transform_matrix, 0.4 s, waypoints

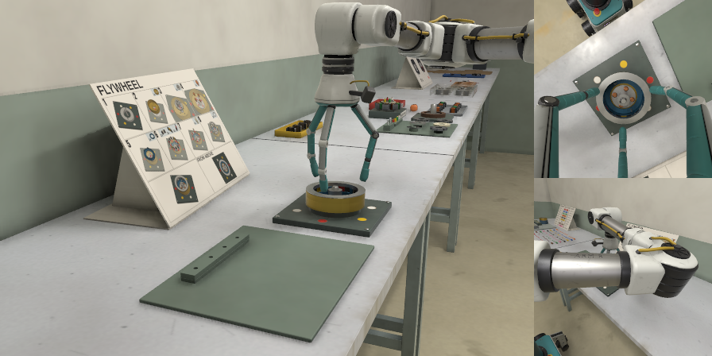R 514 -113 72, 0 -1 -100, 87 50 0, 104, tips 0 -57 199, 55 32 200, -47 27 199. Base. Camera 209 900 356, 39 -88 -26, -91 -41 0
matrix: -0.500 0.866 0.001 0.514 0.866 0.500 -0.006 -0.113 -0.006 -0.002 -1.000 0.072; gripper: 0.104; thumb: 0.000 -0.057 0.199; index: 0.055 0.032 0.200; middle: -0.047 0.027 0.199
base: 0.000 0.000 0.000

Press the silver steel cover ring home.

matrix: -0.501 0.866 0.000 0.512 0.866 0.501 -0.005 -0.111 -0.004 -0.002 -1.000 0.066; gripper: 0.092; thumb: 0.000 -0.053 0.199; index: 0.049 0.028 0.200; middle: -0.047 0.028 0.199
